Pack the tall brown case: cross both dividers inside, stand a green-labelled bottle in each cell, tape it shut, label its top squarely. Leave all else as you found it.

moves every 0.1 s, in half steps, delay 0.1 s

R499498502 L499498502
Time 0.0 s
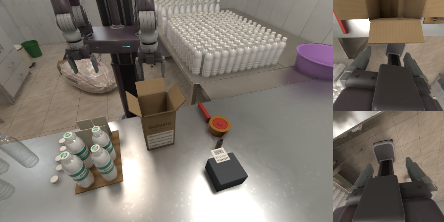C546 R398608434500600500400500491094e388490467 L485600409500600499400500492094e478495460

R499494502 L499494502
R499484502e501484498 L499482502e500484500
R498468504e502468496 L499468502e501468498
R498454504e500456500 L499454502e500456500
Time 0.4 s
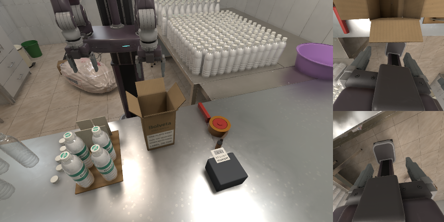C546 R398606434500600500400500492094e387489467 L485597409500600499400500492094e478494460

R499446502e497452507 L498446504e498454504
R499448502e497454507 L498446504e500454504
R499454502e500458500 L499454502e500458500
R499458502e501458498 L499458502e501460498
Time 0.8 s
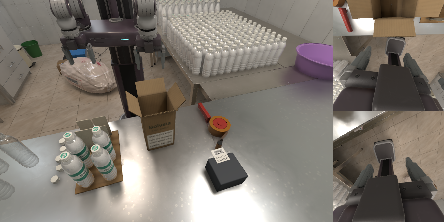C546 R398595434500600500400500492094e387479468 L484586410500600499400500492094e478484461

R500460500e502460496 L499460502e501460498
R500458500e500460500 L499458502e500458500
R500458504e500460500 L499458502e501460498
R500460504e502460496 L499460502e501460498
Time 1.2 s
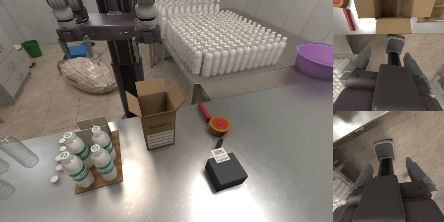C546 R398586434500600500400500492094e387470468 L484578409500600499400500492094e478475461

R498470504e503466486 L498470504e501464492
Re503480488 L499484502
R499496502
hold
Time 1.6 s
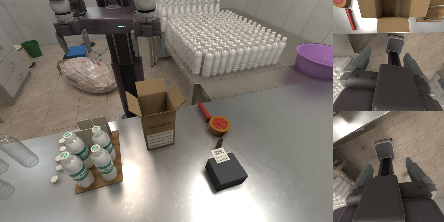C546 R398582434500600501400500492094e388463466 L484573409500600499400500492094e478468460

hold
hold
hold
B503504502
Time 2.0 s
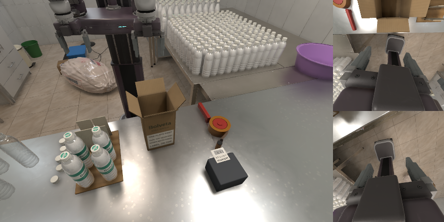C546 R398582434500600500400500492094e388463467 L484573409500600499400500492094e478468460

B509513507
B516524514
B523534520
L517504496 B528543524
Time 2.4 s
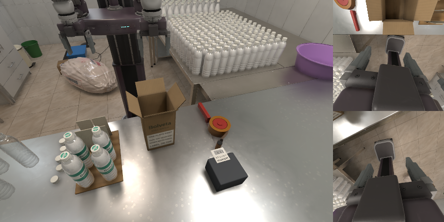C546 R406581430501600500401501489094e394463463 L493572408501600499401501489094e484469458

B532549527
B534552529
B535554530
B534552530
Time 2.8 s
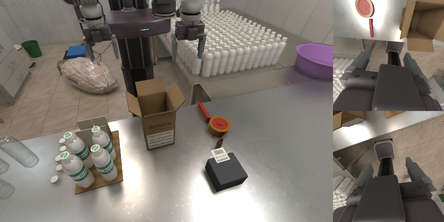C546 R438582416500600501402500480094e420463449 L527573401500600500402500481094e510469452

B532549528
B528542524
B523535520
B516525514
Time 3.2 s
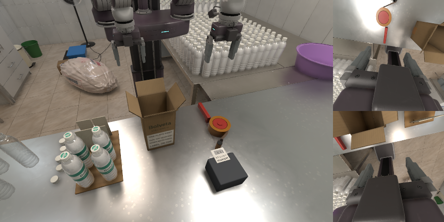C546 R468582407500600501404500473094e448463438 L557573399500600499404500473094e537468448

B509514508
hold
hold
hold
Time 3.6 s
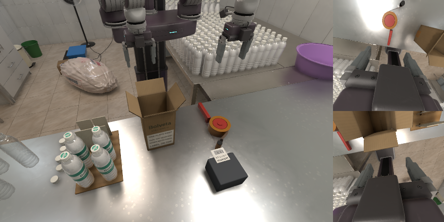C546 R475581405500600500404500471094e457463435 L564573399500600499404500471094e546468447

hold
hold
hold
hold
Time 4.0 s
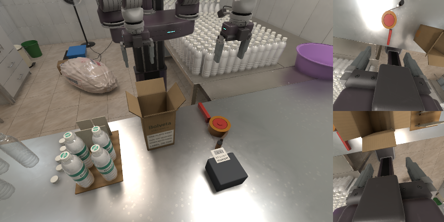C546 R474582405500600500404500471094e457463435 L564573399500600500404500471094e547469447

hold
hold
hold
R480502485500484500460
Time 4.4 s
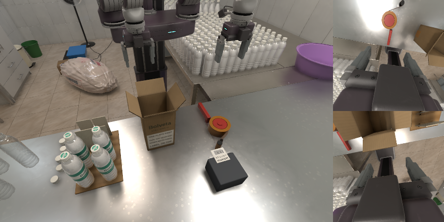C546 R474581405500600500404500471094e457463435 L564573399500600499404500471094e547468447

R461504469500466500460
R447506456500454500460
R439506453500450500473
R435506452499448502500
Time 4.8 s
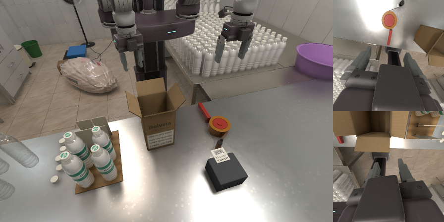C546 R466583398501600501415501448039e454464431 L564573399500600499404500471094e547468447

R435506452497446501500
R437506453497446501500
R437508453497448501500
R436512450499446502500
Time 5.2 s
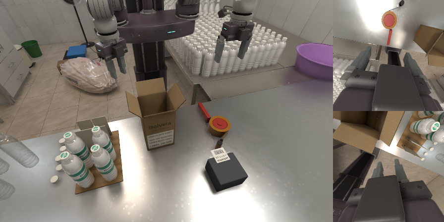C546 R454584387501600501441501419035e448467424 L564573399500600499404500471094e547468447

R436518450499446502500
R435528447497448501500
R432540449497448501500
R436556450497450501500
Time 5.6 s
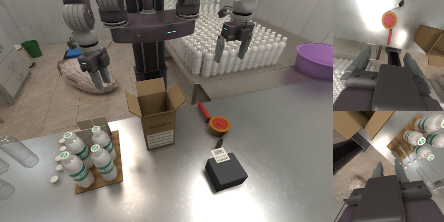C546 R440590376501600501476501403035e441472415 L564573399500600499404500471094e547468447

R439568453499454502500
R444578458499460502500
R449584460497464501500
R454584464497468501500
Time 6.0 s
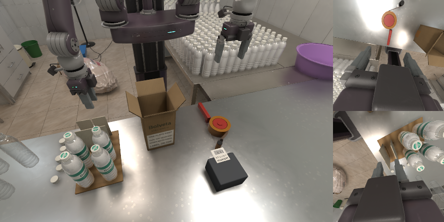C546 R428605366501600502508502400035e433486403 L564573399500600499404500471094e547468447

R459578468497472503500
R469562476497478503500
R478542485497484501500
R488522493497490501500
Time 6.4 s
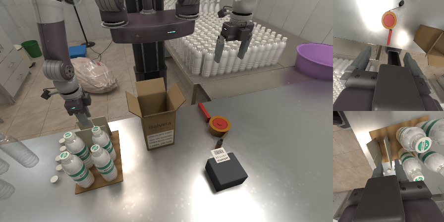C546 R421621359500600501526501404035e428501394 L564573399500600499404500471094e547468447

R496506498
R500500500
hold
hold
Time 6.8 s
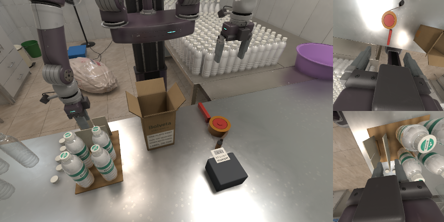C546 R419623358500600500529500404035e426505393 L564573399500600499404500471094e547468447

hold
hold
R500496504
R502496505
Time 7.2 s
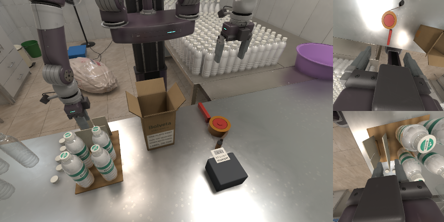C546 R420623358500600500529500404035e426505393 L564573399500600499404500471094e547468447

hold
hold
hold
R503516503501500498500
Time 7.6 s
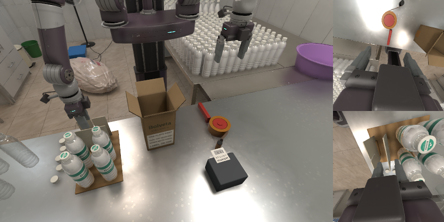C546 R420622358500600500529500404035e427504393 L564573399500600499404500471094e547468447

R505536504
R503546503
R501544503500502500500
R501540503
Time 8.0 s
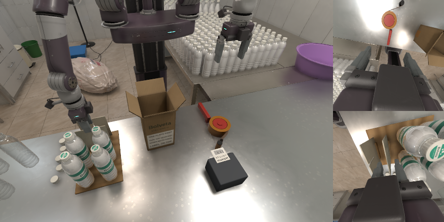C546 R420630359501600501529501404035e426510391 L564573399500600499404500471094e547468447

R501532503
R501518503
hold
hold
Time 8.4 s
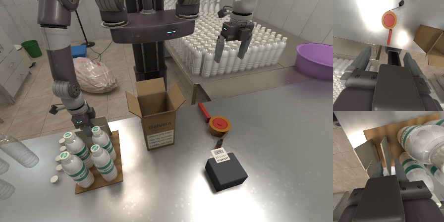C546 R420636358501600501528501404035e426516390 L564573399500600499404500471094e547468447

R501498503500500500465
hold
hold
hold
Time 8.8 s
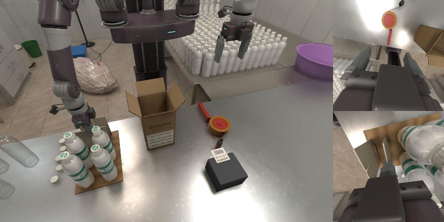C546 R420636359501600501528501404002e426516390 L564573399500600499404500471094e547468447

hold
hold
R501474503
R501452503
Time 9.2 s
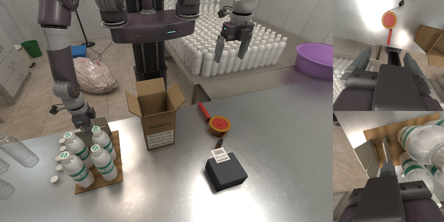C546 R420636359501600501528501404002e426516390 L564573399500600499404500471094e547468447

R500436504500504500500
R500428504500510500500
R501414503500522500500
R501404503500530500500
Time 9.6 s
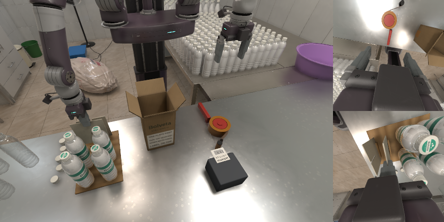C546 R420622359501600500523500403002e426506393 L564573399500600499404500471094e547468447

R499400502502534501500
R499402502503534499500
R500420506503532499500
R499438508500534500500
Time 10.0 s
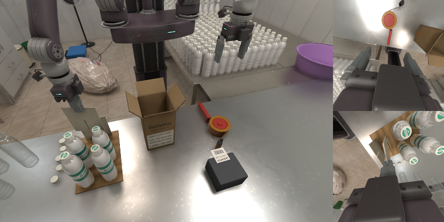C546 R420602359501600500499500400002e428490400 L564573399500600499404500471094e547468447

R498464516500544500500
R495482522500554500500
R492496529500562500500
R492502531500566500500
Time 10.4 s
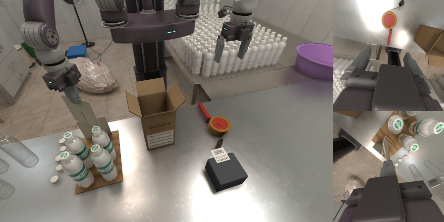C546 R419595362500600500464500407002e428483405 L564573399500600499404500471094e547468447

R491504533502568501500
R493504534502568501500
R493504534500566500500
R493504532500564500500
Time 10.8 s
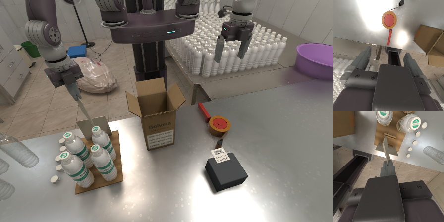C546 R417596368500600500423500436002e427482407 L564573399500600499404500471094e547468447

R493502527500556500500
R495502522500546500500
R498500514500526500500
R499498508500510500500
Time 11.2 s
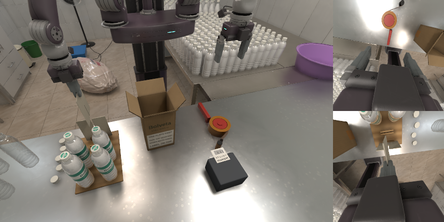C546 R416597373500600500405500469002e425480409 L564573399500600499404500471094e547468447

hold
R501500503500502500500
hold
R499498502
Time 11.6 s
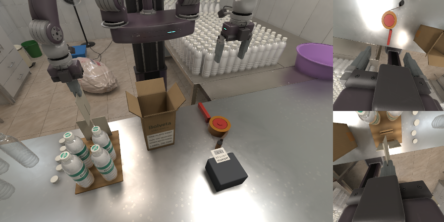C546 R416598374500600500404500472002e425480409 L564573399500600499404500471094e547468447

R499498502
R500510500498500499500
R501522498
R500526500
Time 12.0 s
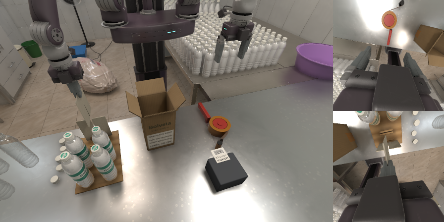C546 R416599374501600500404501472002e425481409 L564573399500600499404500471094e547468447

R499524502
R499524502
R501526503
R502536501
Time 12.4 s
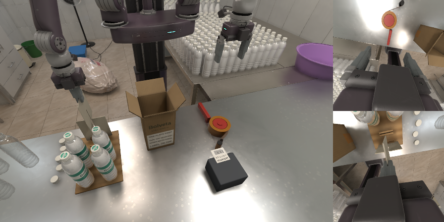C546 R416605373501600500404501472002e424485406 L564573399500600499404500471094e547468447

R502548501
R502556501
R501560498
R501562498
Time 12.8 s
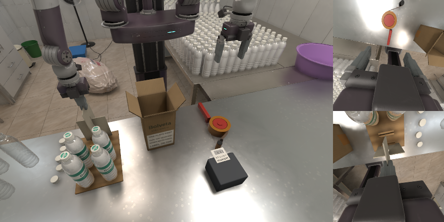C546 R416616373501600500404501472002e423493401 L564573399500600499404500471094e547468447

R502560501
R501552503
R502540501498500499522
R502520501
